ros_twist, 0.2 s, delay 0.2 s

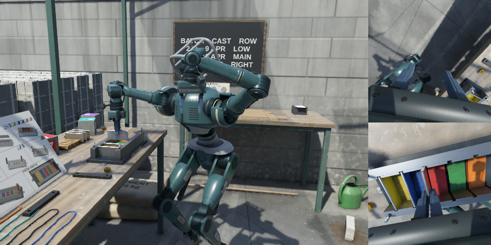R 445 -188 110, -1 2 -100, -84 -54 0, 5. L 401 267 277, 0 0 -100, 79 -62 0, 64. Base. Camera 1289 1005 475, -74 -64 -21, -66 75 2

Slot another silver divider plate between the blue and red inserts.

right_twist: {linear: {x: 0.001, y: 0.000, z: -0.026}, angular: {x: 0.00, y: 0.00, z: 0.00}}
right_gripper: {position: 0.001}
left_twist: {linear: {x: 0.000, y: 0.000, z: 0.000}, angular: {x: 0.00, y: 0.00, z: 0.00}}
left_gripper: {position: 0.064}
cmd_vel: {linear: {x: 0.000, y: 0.000}, angular: {z: 0.00}}
